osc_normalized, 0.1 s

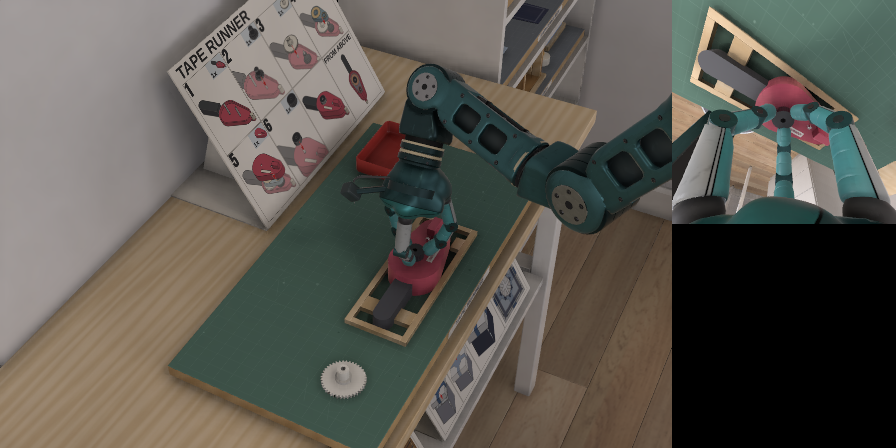R 497 31 83, 0 0 -100, 35 -94 0, 22, tips 0 -20 152, 16 9 152, -17 10 152. Camera -172 821 1098, 53 -50 -68, -71 -70 -3

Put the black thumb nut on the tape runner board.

[-0.001, 0.000, 0.016, 0.000, 0.000, 0.000, 0.90, 0.000, 0.000, 0.000, 0.000, 0.000, 0.000, 0.000, 0.000, 0.000]
